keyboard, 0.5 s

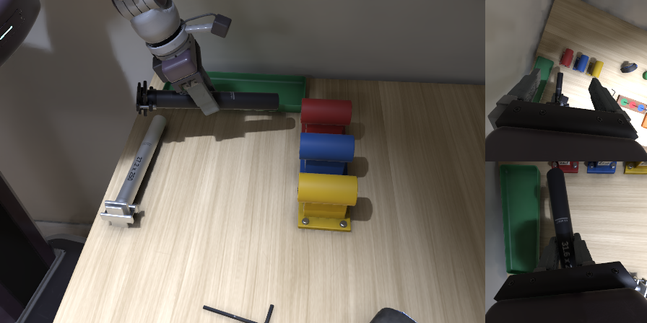R -79 506 609, 36 93 6, 12 1 -99, 31. L 18 239 611, 47 88 3, 7 0 -100, 94. Camera 1407, -3 74 67, 100 4 0

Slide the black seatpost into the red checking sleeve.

R> d22 f15 w17 k1 e12 j1 x10
